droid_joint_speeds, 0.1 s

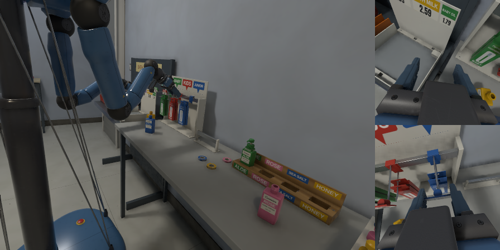R joints -27 16 117 -26 -89 25, 598 -57 270, 76 -10 -64, -13 -99 0, 51. L joints 15 -6 127 0 -66 0, 539 339 200, 79 21 -57, 26 -97 0, 74. Torso joints 718. Base. Camera -146 -933 421, 68 68 -28, 73 -68 10

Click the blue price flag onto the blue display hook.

[0.02, -0.05, -0.02, 0.02, 0.06, 0.01, 0.56, 0.00, 0.01, -0.01, 0.00, 0.00, 0.00, 0.21, 0.000, 0.000, 0.000, 0.00]
